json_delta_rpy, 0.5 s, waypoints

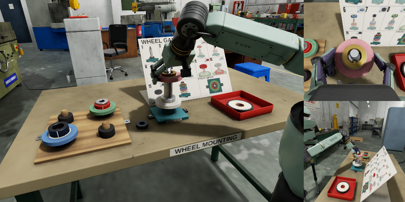R 747 -96 148, 63 -11 -77, -18 -98 0, 99. Base. Camera 188 247 359, 81 -40 -42, -45 -89 -3

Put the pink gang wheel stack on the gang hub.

{"arm": {"position": {"x": 0.0, "y": 0.4, "z": -18.2}, "grip": 0.75}, "base": {"forward": -0.4, "left": -0.2, "turn_left": 0.0}}
